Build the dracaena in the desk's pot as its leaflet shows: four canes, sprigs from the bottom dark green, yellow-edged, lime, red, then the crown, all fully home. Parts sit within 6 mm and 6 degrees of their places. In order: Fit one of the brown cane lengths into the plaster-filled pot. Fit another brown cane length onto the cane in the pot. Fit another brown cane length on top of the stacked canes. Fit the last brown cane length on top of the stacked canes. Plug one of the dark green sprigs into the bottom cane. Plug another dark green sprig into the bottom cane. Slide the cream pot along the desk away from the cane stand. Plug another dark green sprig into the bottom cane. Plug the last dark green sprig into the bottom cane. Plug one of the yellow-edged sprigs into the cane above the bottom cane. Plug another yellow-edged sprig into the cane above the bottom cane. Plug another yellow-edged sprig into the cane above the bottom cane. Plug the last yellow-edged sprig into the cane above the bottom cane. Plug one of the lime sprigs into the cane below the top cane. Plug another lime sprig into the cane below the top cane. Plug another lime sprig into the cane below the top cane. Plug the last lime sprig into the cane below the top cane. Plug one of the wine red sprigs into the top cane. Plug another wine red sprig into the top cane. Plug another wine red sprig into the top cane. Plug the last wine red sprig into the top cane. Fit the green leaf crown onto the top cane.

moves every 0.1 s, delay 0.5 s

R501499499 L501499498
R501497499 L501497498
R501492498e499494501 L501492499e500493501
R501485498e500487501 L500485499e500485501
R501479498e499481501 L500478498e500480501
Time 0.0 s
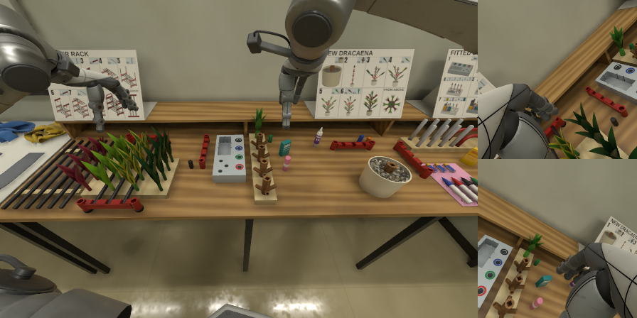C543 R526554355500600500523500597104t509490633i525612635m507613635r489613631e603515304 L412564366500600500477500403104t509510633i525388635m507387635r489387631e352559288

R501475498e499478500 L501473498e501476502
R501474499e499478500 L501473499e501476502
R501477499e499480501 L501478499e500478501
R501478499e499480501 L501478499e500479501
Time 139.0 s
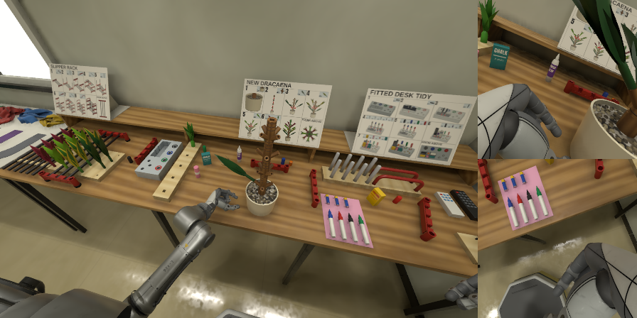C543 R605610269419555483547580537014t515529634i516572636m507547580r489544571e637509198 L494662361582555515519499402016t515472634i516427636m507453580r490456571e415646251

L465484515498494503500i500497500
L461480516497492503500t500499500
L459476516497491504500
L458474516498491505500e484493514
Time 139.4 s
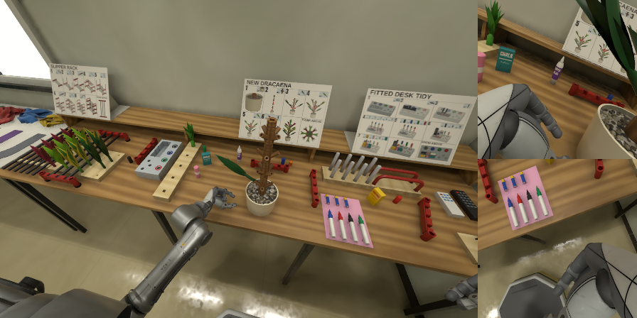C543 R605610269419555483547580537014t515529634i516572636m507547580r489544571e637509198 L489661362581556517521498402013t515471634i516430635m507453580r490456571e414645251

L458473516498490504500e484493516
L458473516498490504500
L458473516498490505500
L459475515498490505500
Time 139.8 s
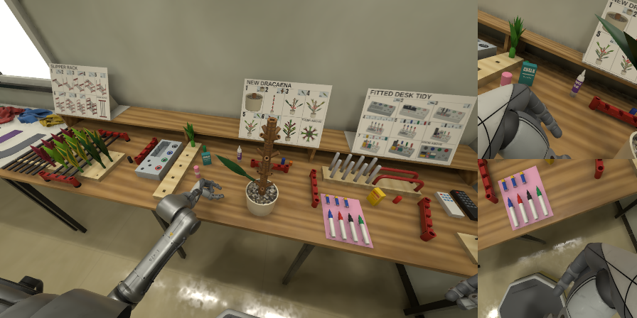C543 R605610269419555483547580537014t515529634i516572636m507547580r489544571e637509198 L475654369577560522531495405014t515471634i517428635m506453580r490456571e409644254

L460477514498490504500
L463480512498491504500
L470484510498493503500
L477489507499495502500e490492511
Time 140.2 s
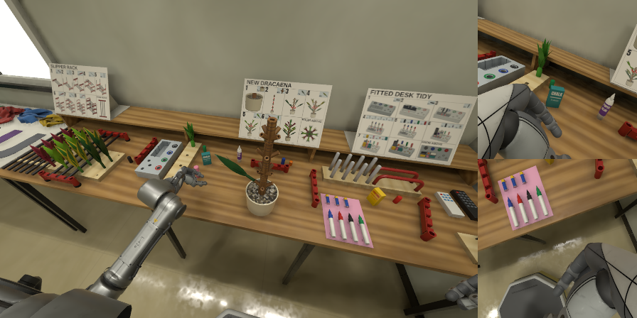C543 R605610269419555483547580537014t515529634i516572636m507547580r489544571e637509198 L456643377569566531545495411014t515471634i517428635m506453580r490456571e402641261

L484493505499496502500e492494507
L490496503
L495498501
hold
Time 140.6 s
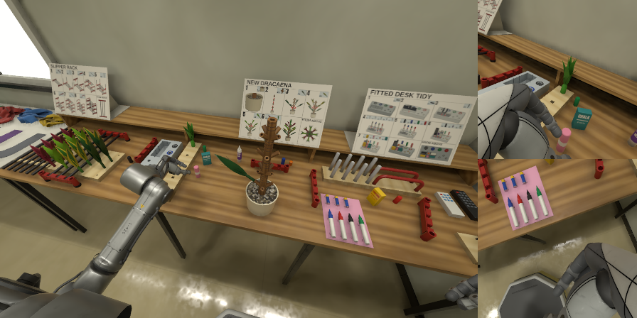C543 R605610269419555483547580537014t515529634i516572636m507547580r489544571e637509198 L440634383560571537557495418014t515471634i517428635m506453580r490456571e397637267

L500499499
L500499499
hold
hold
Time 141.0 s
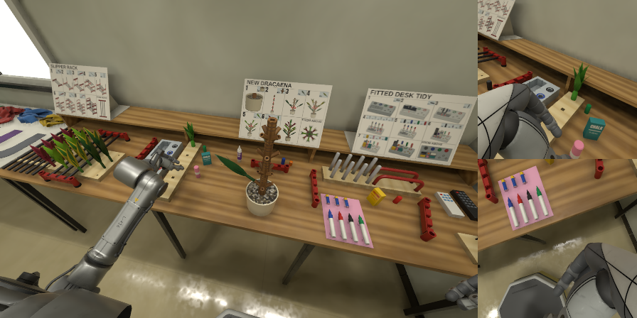C543 R605610269419556483547580537014t515529634i516572636m507547580r489544571e637509198 L434632385557572539561495421014t515471634i517428635m506453580r490456571e394635271

B506505508
B517515523
B529526538
B536533547
B538535550
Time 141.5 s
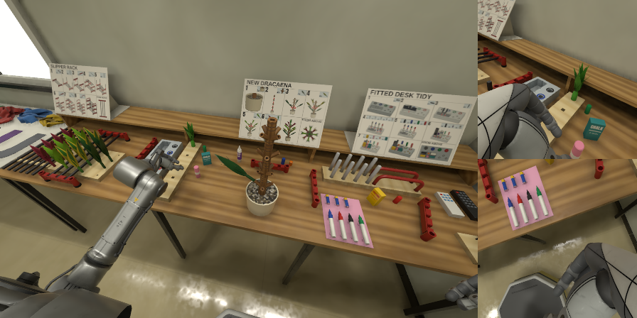C543 R605610269419555483547580537014t515529634i516572636m507547580r489544571e637509198 L434631385557572539561495421014t515471634i517428635m506453580r490456571e393635271

L499500500500500500500 B534531545
B525523534
B513511518
hold
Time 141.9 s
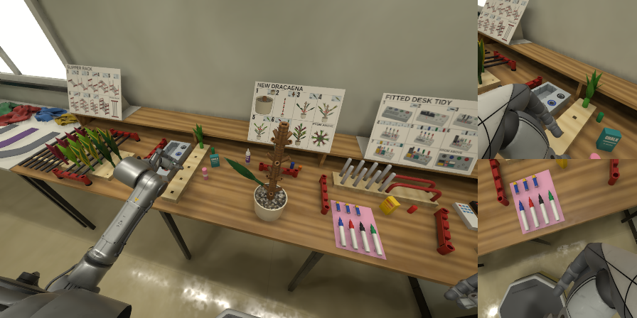C543 R604610270418555483547580538014t515529634i516572636m507547580r489544571e635509201 L433630387557572540561496421014t515471634i517428635m506453580r490456571e392635273

L503496496
hold
hold
hold
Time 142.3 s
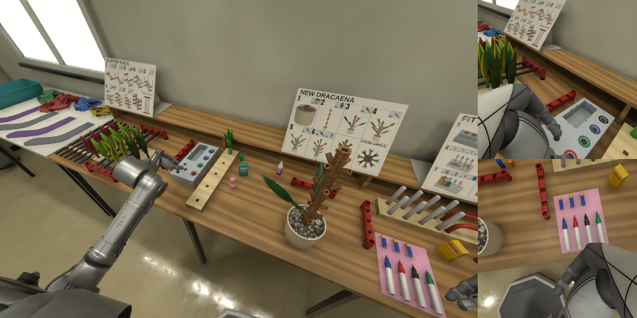C543 R606609268419556482547580537014t515529634i516572636m507547580r489544571e638508195 L434632384557572539561495421014t515471634i517428635m506453580r490456571e395634268

hold
hold
hold
hold
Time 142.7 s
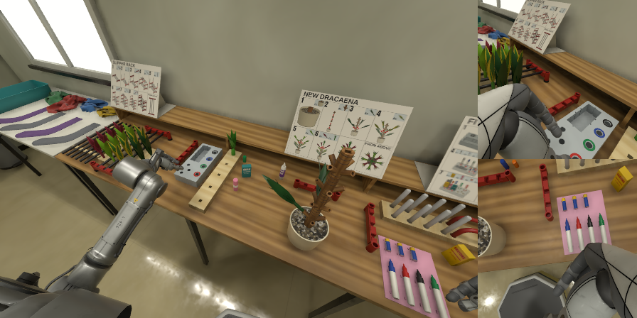C543 R605610269419555483547580537014t515529634i516572636m507547580r489544571e636509199 L434631386557572539561496421014t515471634i517428635m506453580r490456571e393635271

L494500502500499500500
L487500504499498501500
L478500506499496502500
L470500508498495502500
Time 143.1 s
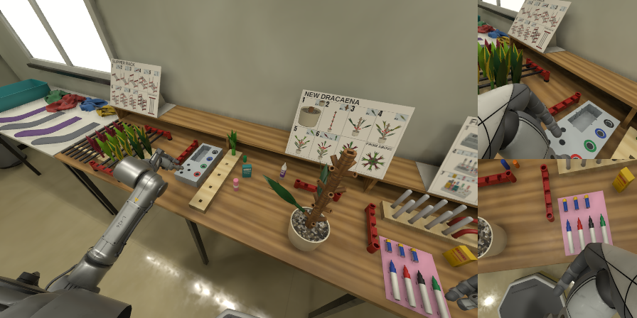C543 R605610269419556483547580537014t515529634i516572636m507547580r489544571e637509198 L434631385557572539561495421014t515471634i517428635m506453580r490456571e394635270

L461501512497493503500
L455502514497491504500
L450504515497490504500e487489509
L449506515497490504500
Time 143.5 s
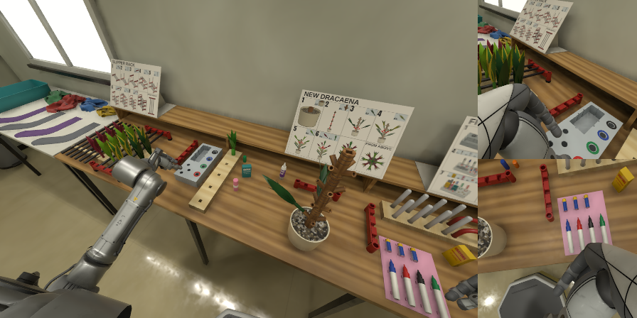C543 R605610269419555483547580537014t515529634i516572636m507547580r489544571e637509198 L431631386556573540562495422014t515471634i517428635m506453580r490456571e393634271

L448508514497490504500
L449511514497490504500
L450514514497490505500
L451517514497490505500e496492512
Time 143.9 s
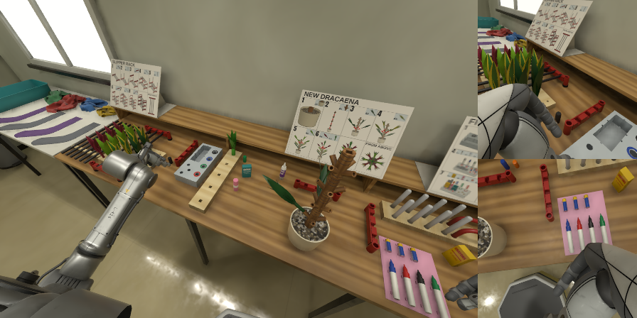C543 R605610269419555483547580537014t515529634i516572636m507547580r489544571e637509198 L416632392548577542570495428014t515471634i517428635m506453580r490456571e389631274

L456522516497490505500e499493515
L463525518497491504500e504495520
L474525520497492504500e510497523
L485522520498494503500
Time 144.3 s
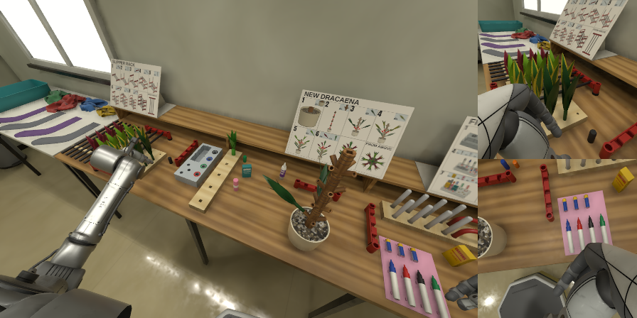C543 R605610269419556483547580537014t515529634i516572636m507547580r489544571e637509198 L394636399538581544579496439014t515471634i517428635m506453580r490456571e385627278

L494516516499496502500
L499509511499497502500
L501503506
hold
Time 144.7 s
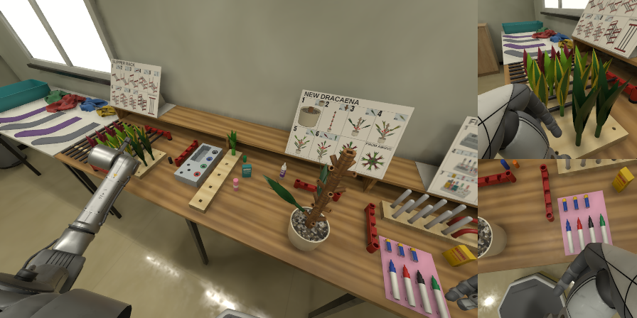C543 R605610269419556483547580537014t515529634i516572636m507547580r489544571e637509198 L374646406527585544587498450014t515471634i517428635m506453580r490456571e384624284

hold
L500500499
L500501500t500498500
L502503503t501497500i500503500
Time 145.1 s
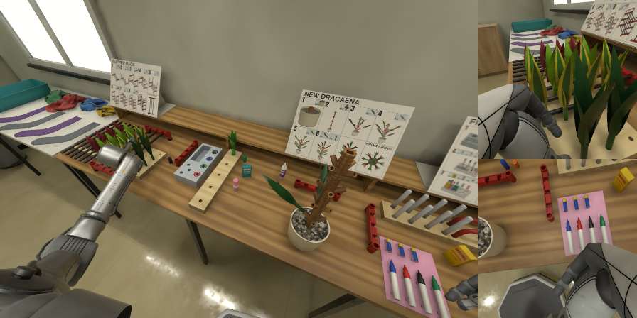C543 R605610269419556483547580537014t515529634i516572636m507547580r489544571e637509197 L370653413522587543590499456014t515471634i517428635m506453580r490456571e388623292

L504506506t500496499m500500499
L504509508t500499500i499500500m501500500
L504510510t500499500i499502500
L505510511501500500500t500498500i500503500
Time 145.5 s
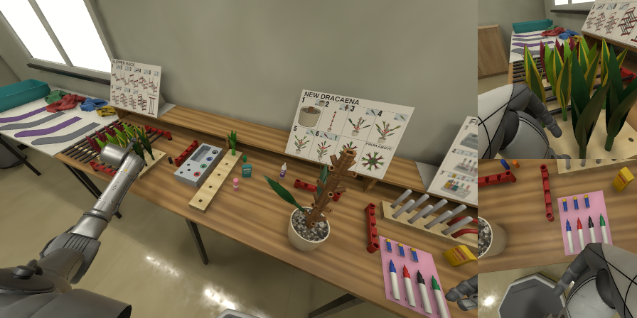C543 R605610269419556483547580537014t515529634i516572636m507547580r489544571e637509198 L370653414521588544590500457014t515471634i517428635m506453580r490456571e389623293

L505510510t500500501i500501500
L505509508t500499500i500501500
L504507507t500501500
L502504504
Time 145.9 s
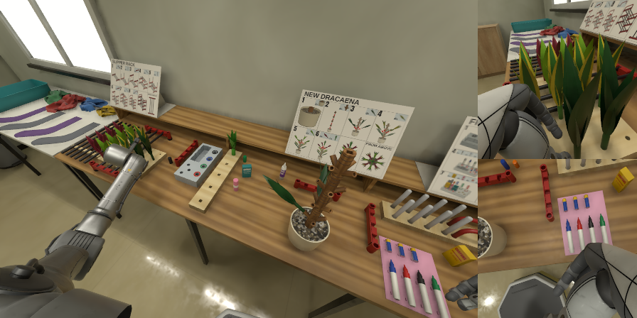C543 R605610269419556483547580537014t515529634i516572636m507547580r489544571e637509198 L371656416521588543590500457010t516467634i517430635m507453580r490456571e391623295

hold
hold
hold
hold
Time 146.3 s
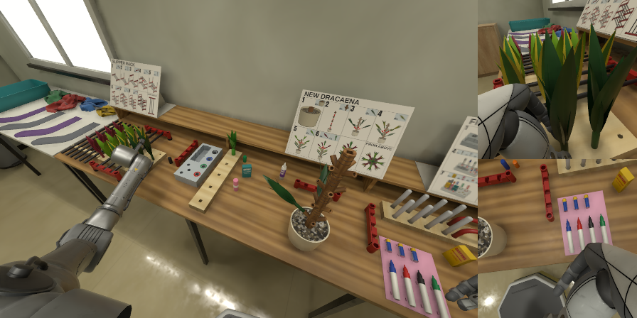C543 R605610268419556483547580537014t515529634i516572636m507547580r489544571e637509197 L373661421521587544590500457009t516467635i516431635m507453580r490456571e395623299

Lt500498500i500501500
Lt501495500i501505500
hold
Lt501496500i501505500
Lt500496500i500505500
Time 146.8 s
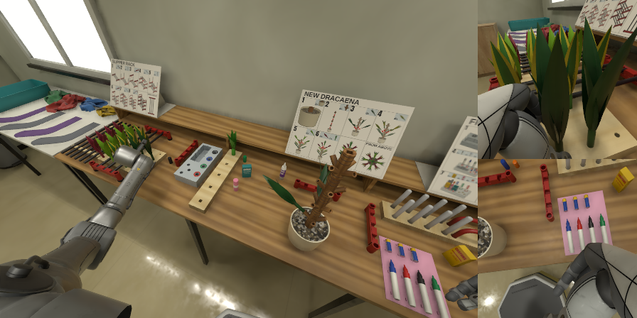C543 R605610268419556483547580537014t515529634i516572636m507547580r489544571e637508198 L374662422521587544590500457009t516467634i516432635m507453580r490456571e396622300

Lt501496500i500505500
Lt500498499i500502499
Lt500494498i501506497m500500498r500500499
L500499499t501490496i502510496m500500496r500500497
L500494499t501490497
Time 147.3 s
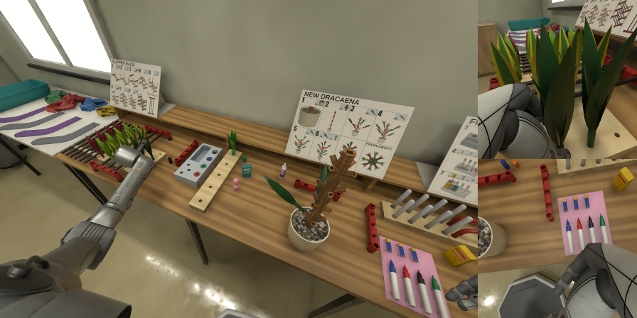C543 R605610268419556483547580537014t515529634i516572636m507547580r489544571e637508198 L374662422521587544590500457002t516463634i517436635m507453580r490456571e396622300

L499489499t500490497m500500497r500500497
L499486499t500491497i501510497m500500497r500500497
L500485499t500491497m500500497r500500497
L502485497501500501500t500491497m500500497r500500497
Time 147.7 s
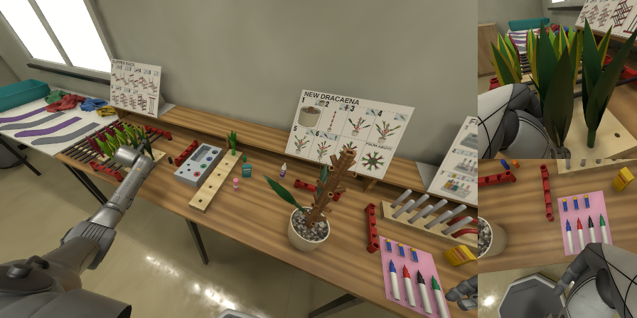C543 R605610268419556483547580537014t515529634i516572636m507547580r489544571e637509198 L374662422521587544590500457000t516462634i517438635m507453580r490456571e396622300

L503484494502501501500t500490497m500500497r500499497e494500495
L505480491502501502500t500490497m500500497r500499497e492501491
L508476489503502503500t500491497m500500497r500499497e493502489
L515470487504503505500t500491497i502510496m500500497e495504488
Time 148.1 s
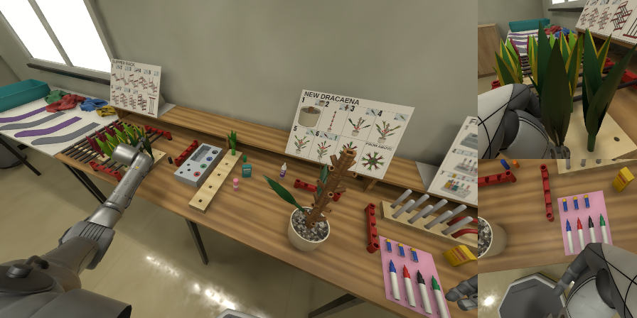C543 R605610268419556483547580537014t515529634i516572636m507547580r489544571e637508197 L374658422521587544590500457000t517461634i518439635m507452575r490456567e395622300

L523465486503504507500t500491497m500499497r499499498e496504490
L533465487501505509500t500491497r499498499e499503495
L542468488500507510500t500490497e503502500
L548474489498508511500t500490497i501509497e506501505
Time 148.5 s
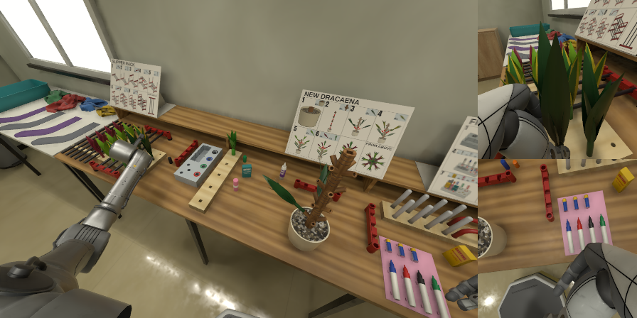C543 R605610268419556483547580537014t515529634i516572636m507547580r489544571e637508197 L375651420520587546590503456000t517460634i517439635m507452572r490455563e393622298

L550478489497508511500t500490497e509500509
L550478488497508510500t500491497e510500510
L548477486497508509500t500491497e510499511
L546476483498507509500t500491497e510499512
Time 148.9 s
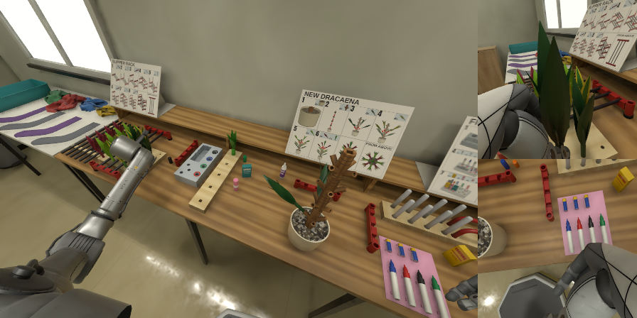C543 R605610269419556483547580537014t515529634i516572636m507547580r489544571e637509198 L385637415513586549586514452000t517460634i518440635m507451568r489454560e391624293

L543476483499506508500t500491497e510499512
L536480485498506506500t500491497e510498513
L529484488498504505500t500491497e510497512
L521488492499503503500t500491497
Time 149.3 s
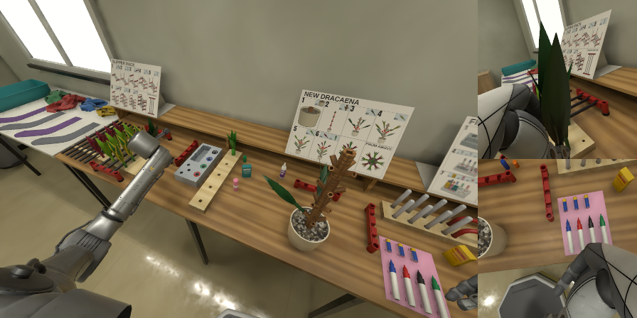C543 R605610269419556483547580537014t515529634i516572636m507547580r489544571e637509198 L405627410504589545577526442000t517460634i517439635m507451568r489453560e394624295

L513492495499502502500t500491497
L506496497t500491497
Lt500491497
Lt500491497
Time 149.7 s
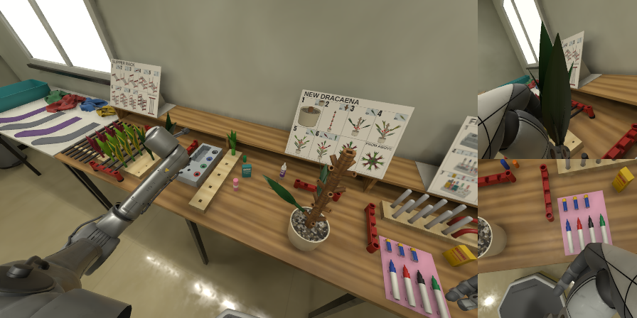C543 R605610269419555483547580537014t515529634i516572636m507547580r489544571e637508198 L422618403497590544568534435000t517460634i517439635m507451568r489453560e398624300

Lt500491497
Lt499491497
Lt499491497 B497497499
Lt499491497i502510496 B490491496
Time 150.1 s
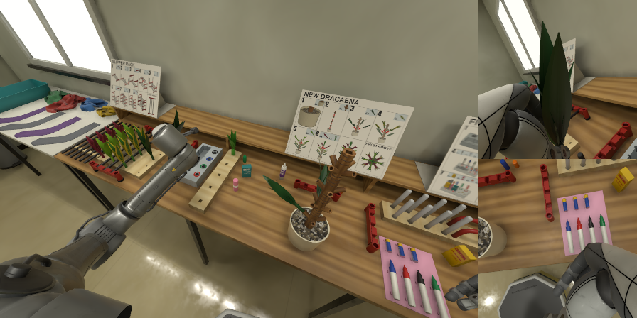C543 R605610269419555483547580537014t515529634i516572636m507547580r489544571e637509198 L429614400495590543565536433000t517460633i517439635m507451568r489453560e400624303

Lt499491497 B483484493
Lt499491497 B476477490
Lt499491497 B469471488
Lt499491497 B464466486
Lt499491497i501509497 B459462483
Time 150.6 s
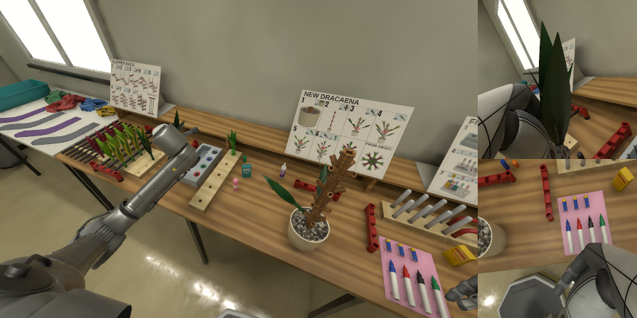C543 R605610268419556483547580537014t515529634i516572636m507547580r489544571e637509197 L429615400495590542565535433000t517460633i517439635m507451568r489453560e401624302

Lt499491497 B455459481
Lt499491497 B452456481
Lt499491497 B450454480
Lt499491497 B449453479
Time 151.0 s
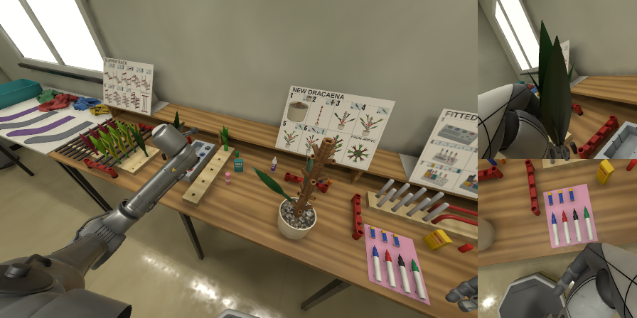C543 R605610268419556483547580537014t515529634i516572636m507547580r489544571e637508196 L429615400495590542565535433000t517460634i518440635m507451568r489453560e401624302

Lt499491497 B449453479
Lt499491497 B450454480
Lt499491497 B452456481
Lt499491497 B455459482
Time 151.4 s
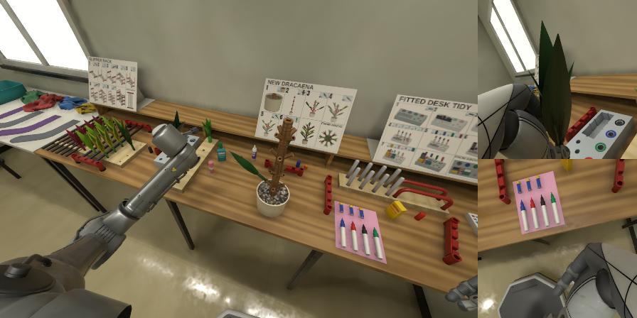C543 R605610268419556483547580537014t515529634i516572636m507547580r489544571e637508197 L429614400495590542565535433000t517460633i517439635m507451568r489453560e401624302

Lt499491497 B459463483
Lt499491497 B465467485
Lt499491497 B470472488
Lt499491497 B476478491
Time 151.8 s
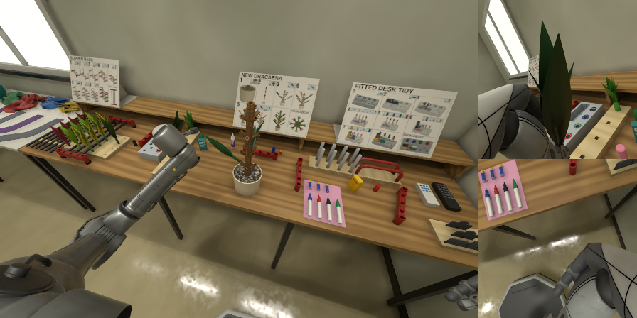C543 R605610269419555483547580537014t515529634i516572636m507547580r489544571e636509198 L429614400495590542565535433000t517460633i517439635m507451568r489453560e400624303

Lt499491497 B483484493
Lt499491497 B491491496
Lt499491497
Lt499491497
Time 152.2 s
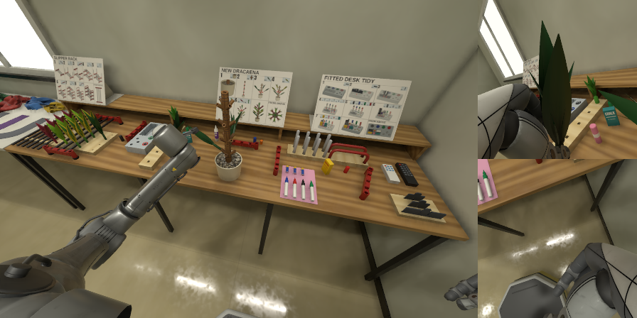C543 R605610269419555483547580537014t515529634i516572636m507547580r489544571e636509199 L429614401495590543565535433000t517460633i517439635m507451568r489453560e400624304

Lt499491497
Lt499491497
Lt499491497
Lt499491497
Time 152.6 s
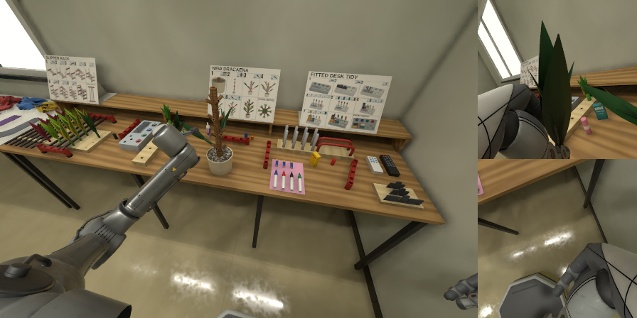C543 R605610269419555483547580537014t515529634i516572636m507547580r489544571e636509199 L429614401495590543565535433000t517460633i517439635m507451568r489453560e400624304

Lt499491497
Lt499491497
Lt499491497
Lt498491497i502510496
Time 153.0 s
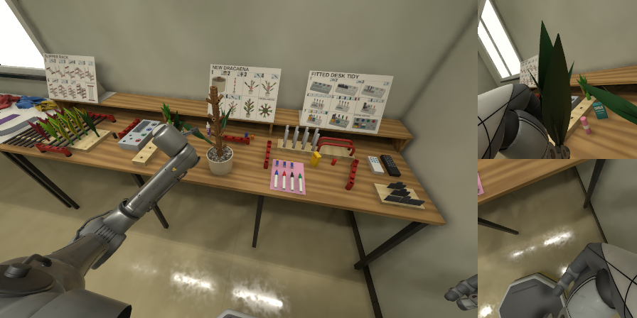C543 R605610268419556483547580537014t515529634i516572636m507547580r489544571e637509197 L429615400495590542565535433000t517460633i517439635m507451568r489453560e401624302

L501499499t498491497
L506500500500501501500t498491497
L514502502499502503500t498491497i501509497
L523503504499504504500t498491497
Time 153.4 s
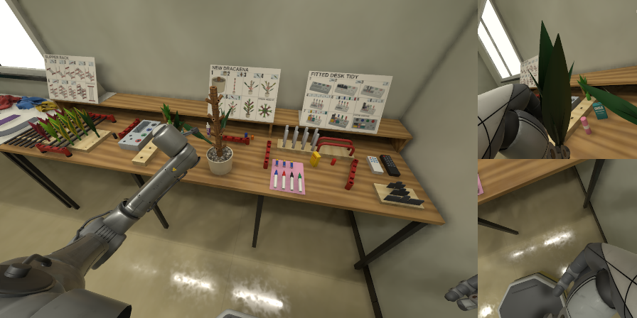C543 R605610269419555483547580537014t515529634i516572636m507547580r489544571e637509198 L429614400495590542565535433000t517460633i517439635m507451568r489453560e401624303

L532503505498505505500t498491497
L541504504498507506500t498491497e520497516
L548506502498508508500t498491497e523497517
L552507500498509509500t498491497e526497516
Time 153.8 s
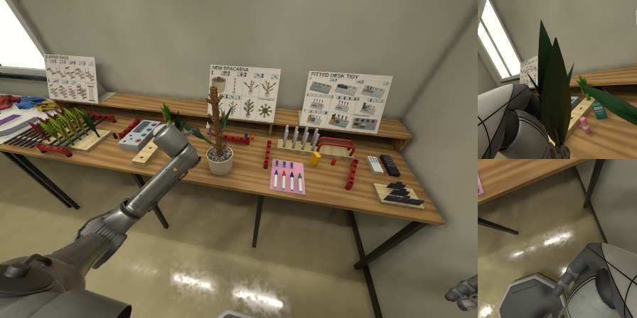C543 R605610269419556483547580537014t515529634i516572636m507547580r489544571e637509198 L430614401495590542564536432000t517460634i518440635m507451568r489453560e401624303

L555507498498510509500t498491497e528497515
L555505497498511509500t498491497e529496515
L554504500497511509500t498491497e531494516
L553503507496510510500t498491497e536489520
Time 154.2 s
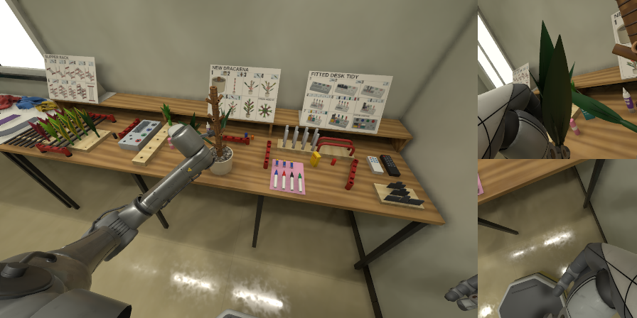C543 R605610269419556483547580537014t515529634i516572636m507547580r489544571e637509198 L444616402491591540556538427000t517460634i517439635m507451568r489453560e408623308

L549502517495509510500t498491497e538484523
L542502528495507509500t498491497e537479525
L532503533495505508500t498491497e533477523
L520506531496504507500t498491497e526479518
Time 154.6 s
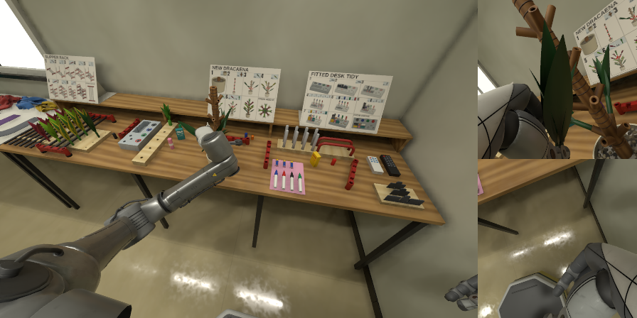C543 R605610268419556483547580537014t515529634i516572636m507547580r489544571e637509198 L467620402483590540540543419000t517460634i517440635m507451568r489453560e420622315

L510507525496503505500t498491497
L502507516497502503500t498491497
L499506508t498491497
L498503502500500500500t498491497
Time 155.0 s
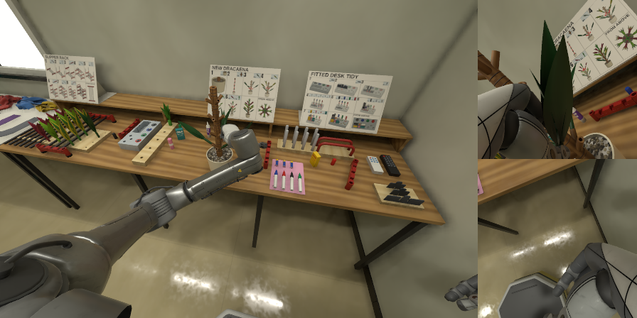C543 R605610268419556483547580537014t515529634i516572636m507547580r489544571e636509198 L488621409473589536522542412000t517460634i517440635m507451568r489453560e436615324

L498500500500500500500t498491497
Lt498491497
Lt498491497
L498500499t498491497
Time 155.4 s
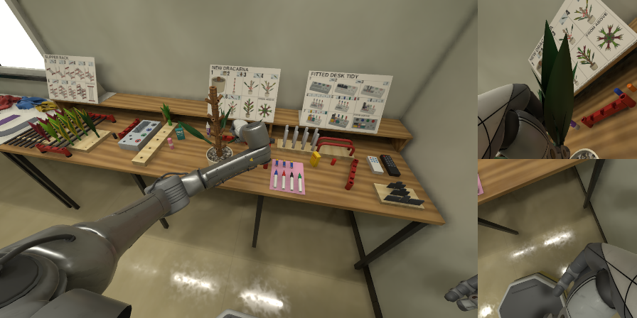C543 R605610268419556483547580537014t515529634i516572636m507547580r489544571e636508197 L494624419466589532515538409000t517460634i517440635m507451568r489453560e444608330

L496501500500500499500t498491497
L495502500499500498500t498491497
L494503500499499498500t498491497
L494503500499499498500t498491497
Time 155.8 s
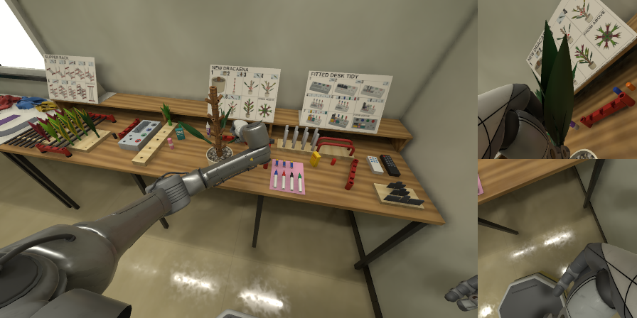C543 R605610268419555483547580537014t515529634i516572636m507547580r489544571e636508197 L494625420466588532514538409000t517460634i517440635m507451568r489453560e445608330

L495503500t498491497
L495502500t498491497
L494503500t498491497
L493504500t497491497
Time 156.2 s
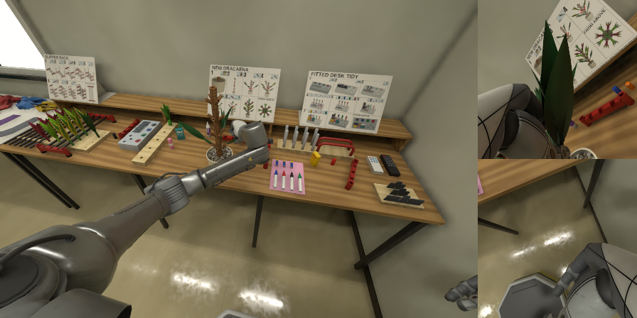C543 R605610268419555483547580537014t515529634i516572636m507547580r489544571e636508197 L493626421467589531515537408000t517460634i517440635m507451568r489453560e444608330

L492505501t497491497
L492505501t497491497
L492504501t497491497
L493503500t497491497i502510496
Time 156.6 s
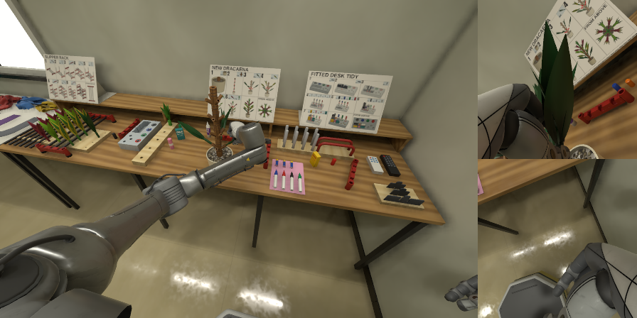C543 R605610268419555483547580537014t515529634i516572636m507547580r489544571e636508197 L491628421468590530516536408000t517460634i517440635m507451568r489453560e443609329

Lt497491497
Lt497491497i502510497
Lt497491497
Lt497491497
